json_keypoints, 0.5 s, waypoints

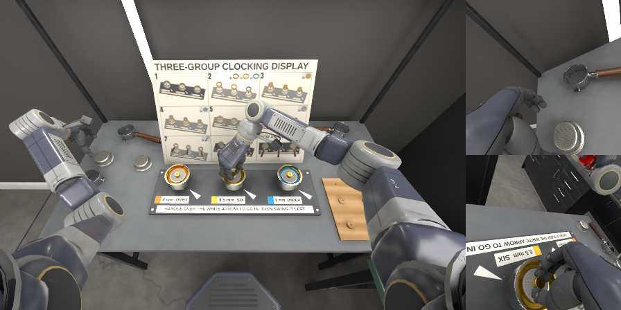R 473 0 65, 0 0 -100, -64 76 0, 15, tips 16 31 125, 24 61 126, 6 61 125, -10 40 66, -21 39 59. L 584 535 90, 0 0 -100, -94 -34 0, 75, tips 15 -2 124, 24 -92 125, 6 -92 125, -10 -40 66, -21 -40 59. Base. Head 0 53. Camera 110 2 659, 60 0 -80, 0 -100 0
{"right": {"points": [473.0, -0.3, 185.5, 484.2, -13.8, 65.5, 461.6, 13.0, 65.5], "thumb": [15.6, 31.1, 124.7], "index": [24.0, 61.0, 126.2], "middle": [6.2, 61.3, 125.2], "ring": [-9.8, 40.4, 65.7], "little": [-21.5, 39.4, 59.3]}, "left": {"points": [583.4, 535.8, 210.1, 538.8, 519.2, 90.1, 628.3, 551.4, 90.0], "thumb": [15.1, -1.8, 124.4], "index": [23.9, -91.9, 125.3], "middle": [6.1, -92.0, 125.4], "ring": [-9.8, -39.8, 66.1], "little": [-21.0, -39.5, 59.5]}, "base": [0.0, 0.0, 0.000], "head": [0.000, 0.925]}

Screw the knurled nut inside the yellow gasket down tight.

{"right": {"points": [472.6, 0.4, 185.4, 479.6, -8.3, 65.5, 466.8, 7.1, 65.3], "thumb": [16.0, 43.0, 121.8], "index": [23.2, 49.9, 123.7], "middle": [6.2, 55.1, 123.9], "ring": [-9.8, 40.4, 63.7], "little": [-21.5, 39.4, 57.3]}, "left": {"points": [582.6, 535.6, 210.7, 538.6, 518.6, 90.6, 627.6, 551.2, 90.8], "thumb": [15.3, -2.1, 124.3], "index": [23.9, -92.1, 125.3], "middle": [6.1, -92.2, 125.4], "little": [-20.7, -39.5, 59.6]}, "base": [-0.1, 0.2, 0.000]}
